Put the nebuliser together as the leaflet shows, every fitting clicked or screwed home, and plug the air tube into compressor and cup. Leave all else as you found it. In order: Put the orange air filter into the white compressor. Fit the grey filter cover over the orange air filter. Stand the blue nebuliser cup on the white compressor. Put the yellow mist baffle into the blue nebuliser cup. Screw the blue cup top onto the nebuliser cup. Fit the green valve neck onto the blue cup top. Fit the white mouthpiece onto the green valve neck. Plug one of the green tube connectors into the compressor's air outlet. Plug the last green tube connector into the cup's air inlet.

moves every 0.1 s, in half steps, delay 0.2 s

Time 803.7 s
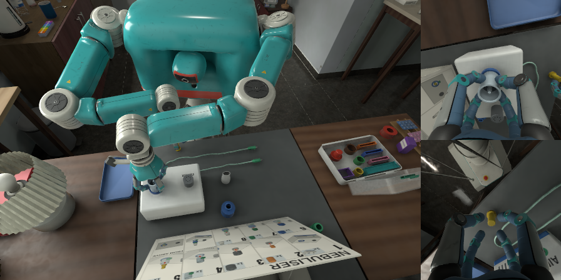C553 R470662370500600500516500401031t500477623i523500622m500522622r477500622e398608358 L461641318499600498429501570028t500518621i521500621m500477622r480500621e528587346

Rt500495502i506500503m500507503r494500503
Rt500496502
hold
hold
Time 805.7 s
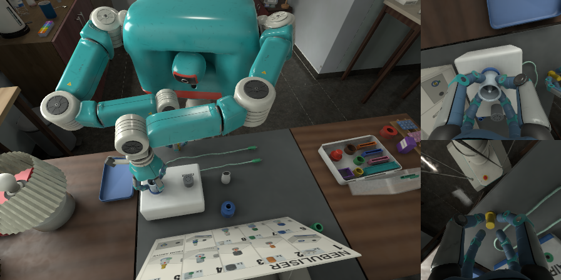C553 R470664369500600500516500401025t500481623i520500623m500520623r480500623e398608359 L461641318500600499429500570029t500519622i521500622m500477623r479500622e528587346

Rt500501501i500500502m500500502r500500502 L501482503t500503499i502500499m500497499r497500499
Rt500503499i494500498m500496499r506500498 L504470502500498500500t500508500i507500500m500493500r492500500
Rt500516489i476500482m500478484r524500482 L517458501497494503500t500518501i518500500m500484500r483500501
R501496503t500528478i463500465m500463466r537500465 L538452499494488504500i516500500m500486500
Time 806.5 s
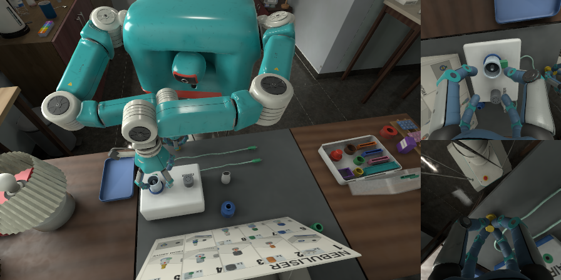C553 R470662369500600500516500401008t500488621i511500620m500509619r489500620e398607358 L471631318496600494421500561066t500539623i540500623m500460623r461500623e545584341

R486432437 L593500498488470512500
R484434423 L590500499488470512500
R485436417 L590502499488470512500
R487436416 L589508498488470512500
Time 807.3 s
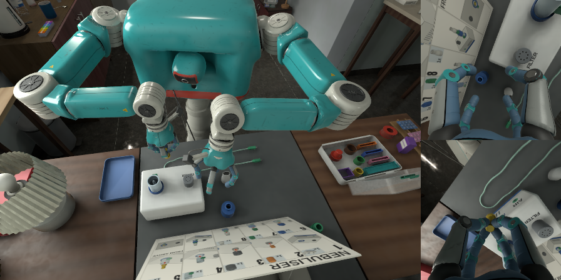C553 R466635341500600501517501401008t500488621i511500620m500509619r489500620e395588355 L509635316486595471402492521069t500541623i541500623m500459623r459500623e588591348

R487440422497502501500 L539546500492480508500
R489446432 L526532501493486506500
R490458449 L513514501
R493470466
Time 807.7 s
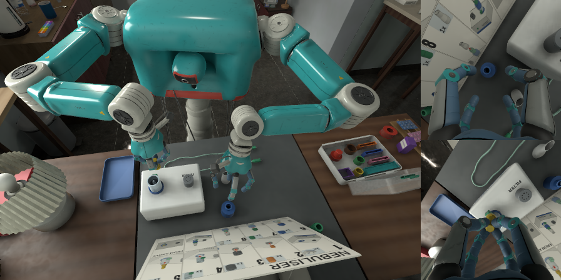C553 R463623323500600500516500401008t500488621i511500620m500509619r489500620e398580353 L520646316486591462401487504069t500541623i541500623m500459623r459500623e597598353

R498484484
hold
L499498502
hold
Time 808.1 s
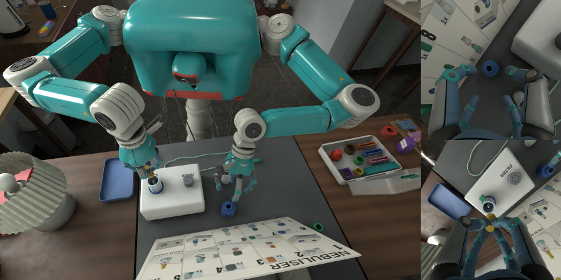C553 R462618317500600500516500401008t500488621i511500620m500509619r489500620e400578353 L521647316486591460401486503069t500541623i541500623m500459623r459500623e598598354

R499498502
hold
R500498504
hold
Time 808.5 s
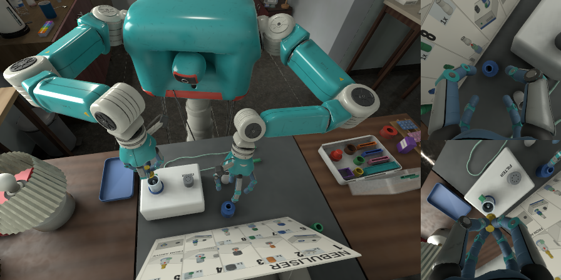C553 R462618317500600500516500401008t500488621i511500620m500509619r489500620e400578353 L521647316486591460401486503069t500541623i541500623m500459623r459500623e598598354

hold
Rt500527479i465499468m500468472r535499468
Ri465499468r535499468
Ri465499468r535499468
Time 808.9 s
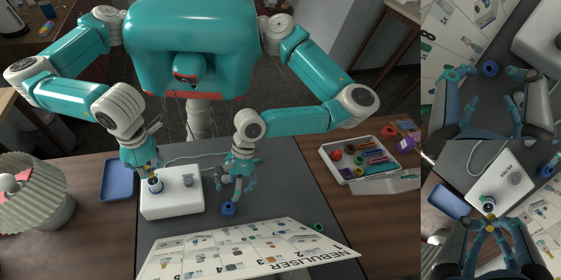C553 R462618317500600500516500401008t500488621i511500620m500509619r489500620e400578353 L521647316486591460401486503069t500541623i541500623m500459623r459500623e598598354

R498504504i465499468r535499468
R498518505i465499468r535499468
R497534507i465499468r535499468
R494544508501500503500i465499468r535499468e489518504
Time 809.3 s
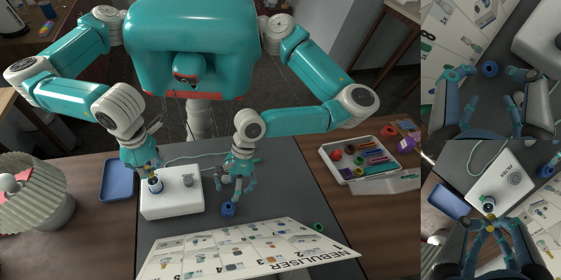C553 R462619317500600500516500401008t500488621i511500620m500510619r489500620e399579353 L521647316486591460401486503069t500541623i541500623m500459623r459500623e598598354

R495542506i465499468r535499468
R498532504i465498468r535499468
R500526504i465498468r535498468
R501522503i465498468r535498468
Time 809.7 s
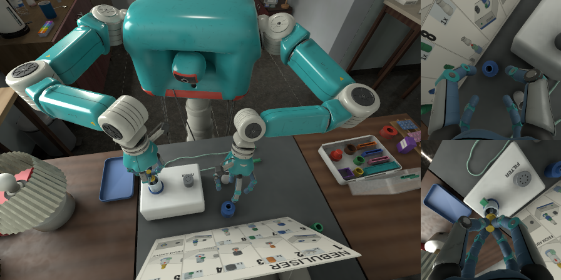C553 R461628318499600500516501401008t500488621i511500620m500510619r489500620e398583354 L520647316486591460401486503069t500541623i541500623m500459623r459500623e598598354

R501522503i465498468r535498468
R501520503i465498468r535498468
R499514502i465498468r535498468
Ri465498468r535498468
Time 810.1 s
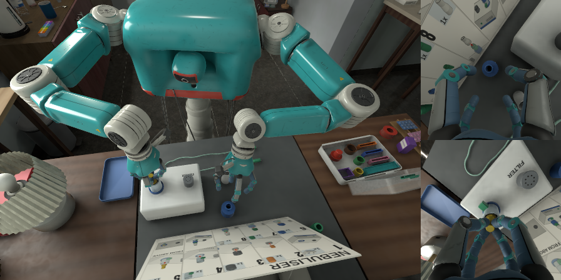C553 R461634319499600501516501401008t500488621i511500620m500510619r489500620e398586354 L521647316486591460401486503069t500541623i541500623m500459623r459500623e598598354

R499500502i465498468r535498468
Rt500527478i465498468r535498468
Ri465498468r535498468
R499498502i465498468r535498468
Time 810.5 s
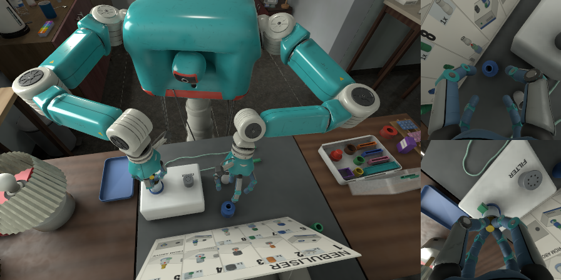C553 R461635319499600500516501401008t500488621i511500620m500510619r489500620e398586354 L521647316486591460401486503069t500541623i541500623m500459623r459500623e598598354

R499502502i465498468r535498468
R499504502i465498468r535498468
Ri465498468r535498468
Ri465498468r535498468
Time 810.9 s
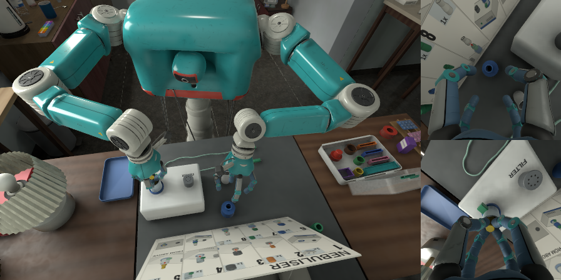C553 R461635319499600500516500401008t500488620i511500620m500510619r489500620e398586354 L521647316486591460401486503069t500541623i541500623m500459623r459500623e598598354

Ri465498468r535498468
Ri465498468m500468473r535498468
Ri465498468r535498468 L499500497505498498500t500497500i496500500m500504500r504500500
Ri465498468r535498468 L497508488516498494500t500486498i480500496m500520496r520500496
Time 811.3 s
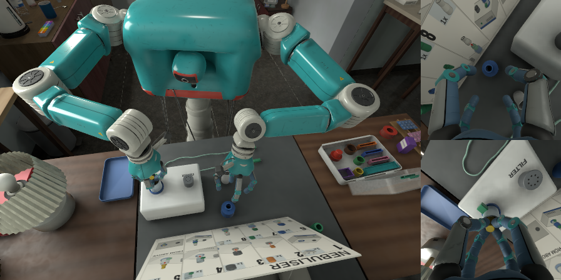C553 R461635318499600500516500401008t500488620i511500620m500510619r489500620e398587354 L521647316486591460401486503069t500541623i541500623m500459623r459500623e598598354

Ri465498468r535498468 L493514477526500490500t500496500i495500500m500506500r506500500
Ri465498468r535498468 L490518474533500486500t500485496i479500494m500521494r521500494
Ri465498468r535498468 L491522472535500485500t500505501i508500502m500493502r493500502
Ri465498468r535498468 L491524472537500486500m500492501
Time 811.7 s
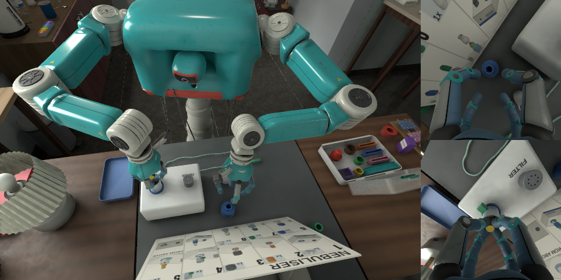C553 R461635318499600500516500401008t500488620i511500620m500510620r489500620e398587354 L520650313491596473400491500050t500533622i530500622m500470622r470500622e591597350

Ri465498468r535498468 L493536477531500490500
Ri465498468r535498468 L495552487518500493500i506500501
Ri465498468r535498468 L499556493509500495500r497500500
Ri465498468r535498468 L501546498
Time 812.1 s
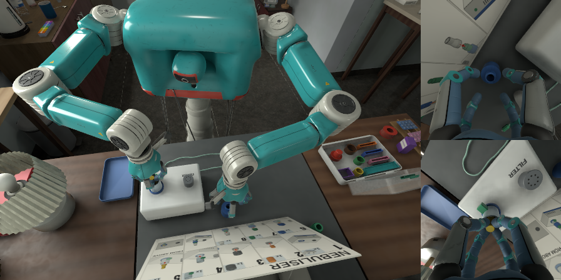C553 R461635318499600500516500401008t500488620i511500620m500510620r489500620e398587354 L518657308499600497400499499058t500537623i536500623m500465623r465500623e579600346

Ri465498468r535498468 L500528500
Ri465498468r535498468 L499510502
Ri465498468r535498468 L499500502
Ri465498468r535498468
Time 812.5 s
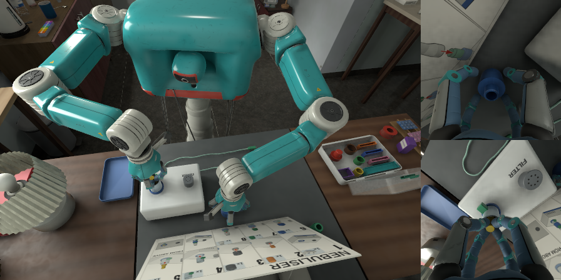C553 R461635318499600500516500401008t500488620i511500620m500510620r489500620e398587354 L518666307500600500400500499060t500537623i537500623m500463623r463500623e577603346

Ri465498468r535498468
R499502502t500515491i479498487m500482489r521498487 Lt500492500i492500500m500508500r509500500
R498498504t500501500i499500500m500499500r501500500 Lt500488500i488500500m500511500r512500500
R500496504t500499500i501500500m500501500r499500500 Lt500488500i488500500m500511500r512500500
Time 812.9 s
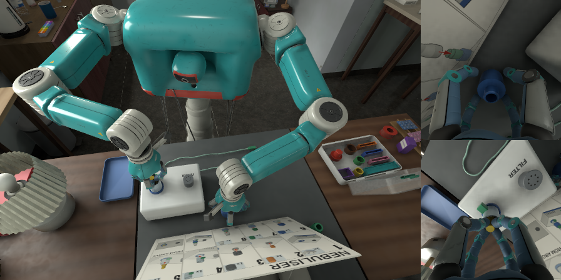C553 R461635318499600500516500401008t500488620i511500620m500510620r489500620e398587354 L518666307500600500400500499060t500537623i537500623m500463623r463500623e577603346

R500494504t500497500i502500500m500502500r498500500 Lt500494500i494500500m500506500r506500500
R499486502t500497499i503500499m500502499r497500499 Lt500491497i487500495m500513496r514500495
R499474502 Lt500480490i471500484m500529485r530500484
R484464506496496500500m500502500 Lt500470480i459500469m500541470r542500469
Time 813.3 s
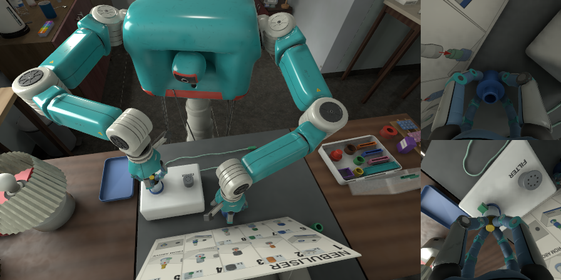C553 R461634319499600501516501401015t500485621i514500621m500513620r486500621e398586354 L518666307500600500400500499040t500526623i527500623m500473623r473500623e577603346

R453458516487492501500t500498501i504500501m500505501r496500501 Lt500469480i458500469m500542469r542500468
R422462527479490504500t500496502i505500502m500506502r495500502 L499488502t500470481i459500470m500541470
R404468534474488504500t500496502i505500502m500506502r495500502 L499474502r541500469
R399472536472486503500t500496502i504500502m500505502r496500502 L499456502
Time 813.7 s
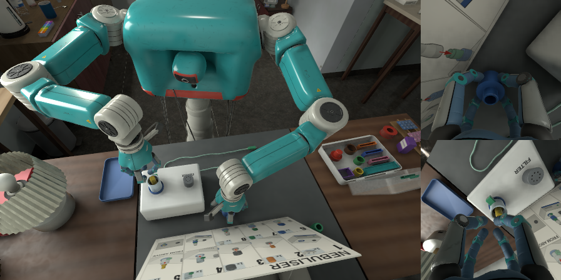C553 R452627321498600492520492402021t500482621i517500621m500516621r483500621e388582357 L518666307500600500400500499036t500524622i525500622m500474622r475500622e578603346

R394474536472486505500r497500501 L497438501500498500500
R396474537472486505500i502500501e398476586 L485424504500492500500
R401476535474488504500e410474594 L465418509500482500500
R417480529479490504500 L448418514500476500500
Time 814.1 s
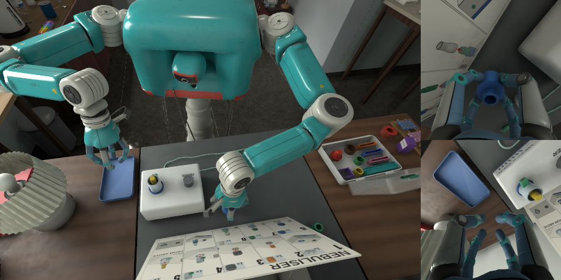C553 R432622326497596473529475408029t500479623i521500623m500521623r479500623e370580368 L517656307500600500400500498036t500524622i525500622m500474622r475500622e578599346

R440484521483492503500 L434420515500472500500
R466490513490494502500 L425430517500468500500
R487494505 L415442519500468500500
L408450520500468500500
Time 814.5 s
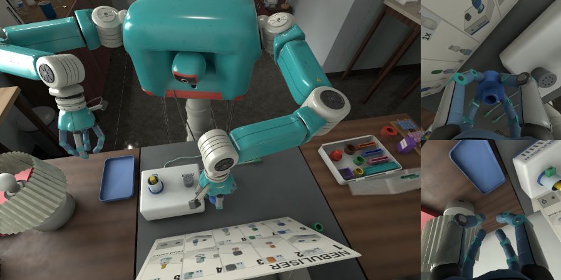C553 R416618331498591458537461415029t500479623i522500623m500521623r478500623e352575387 L503638310500600500403500477036t500524622i525500622m500474622r475500622e567590342

L406454519498468499500
L407454522498470499500
L407454522499470502500
L410456521499470502500
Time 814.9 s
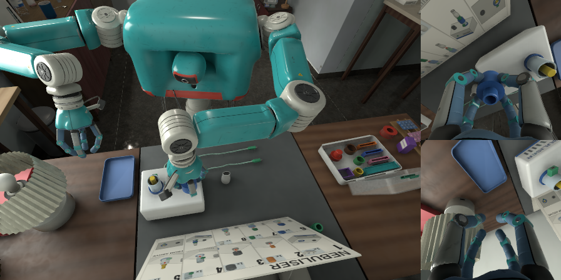C553 R415618331498591458537462415029t500479623i522500623m500521623r478500623e352574388 L483628314501600500411501455036t500524622i525500622m500474622r475500622e549584341

L417460520497472501500
L431466517497478501500
L451474511500484500500
L471484507500490500500
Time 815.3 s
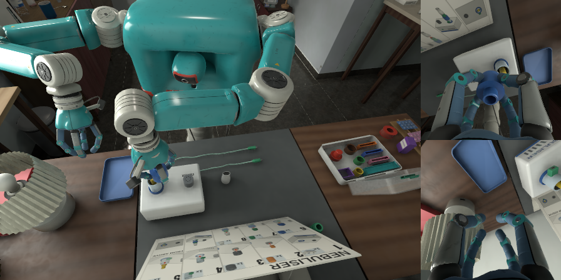C553 R415618331498591458537462415029t500479623i522500623m500521623r478500623e352574388 L467621317500600500420500439036t500524622i525500622m500474622r475500622e534579343

hold
hold
hold
L500512504
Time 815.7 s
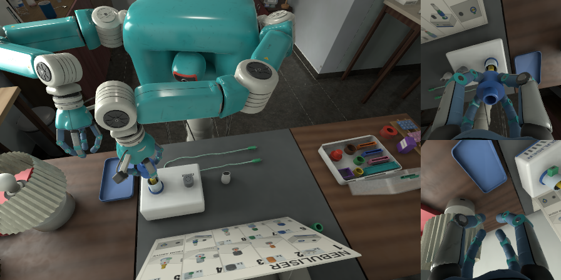C553 R415618331498591458537462415029t500479623i522500623m500521623r478500623e352574388 L461618318500600500424500435036t500524622i525500622m500474622r475500622e526576346

L499528506
L499540506499500502500
L500544504
L500538504
